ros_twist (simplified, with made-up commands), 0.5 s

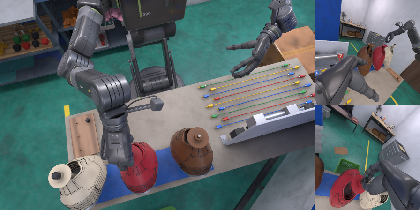R 640 -228 423, -1 0 -100, 97 -26 -1, 13, tips 15 33 124, 24 62 125, 6 60 125, -10 42 56, -22 41 51. L 392 219 378, -19 -83 -53, -96 26 -7, 96, tips 16 12 123, 21 -102 125, 3 -106 126, -13 -107 122, -27 -102 104. Base. Camera 745 -155 993, -37 8 -92, 26 97 -2

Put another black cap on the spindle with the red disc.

right_twist: {linear: {x: 0.000, y: -0.001, z: 0.000}, angular: {x: 0.00, y: 0.00, z: 0.00}}
right_gripper: {position: 0.000}
right_thumb: {thumb_x: 0.000, thumb_y: 0.000, thumb_z: 0.000}
right_index: {index_x: 0.000, index_y: 0.000, index_z: 0.000}
right_middle: {middle_x: 0.000, middle_y: 0.000, middle_z: 0.000}
right_ring: {ring_x: 0.000, ring_y: 0.000, ring_z: 0.000}
right_little: {little_x: 0.000, little_y: 0.000, little_z: 0.000}
left_twist: {linear: {x: 0.000, y: -0.001, z: 0.000}, angular: {x: 0.00, y: 0.00, z: 0.00}}
left_gripper: {position: 0.096}
left_thumb: {thumb_x: 0.000, thumb_y: 0.000, thumb_z: 0.000}
left_index: {index_x: 0.000, index_y: 0.000, index_z: 0.000}
left_middle: {middle_x: 0.000, middle_y: 0.000, middle_z: 0.000}
left_ring: {ring_x: 0.000, ring_y: 0.000, ring_z: 0.000}
left_little: {little_x: 0.000, little_y: 0.000, little_z: 0.000}
cmd_vel: {linear: {x: 0.000, y: 0.000}, angular: {z: 0.000}}
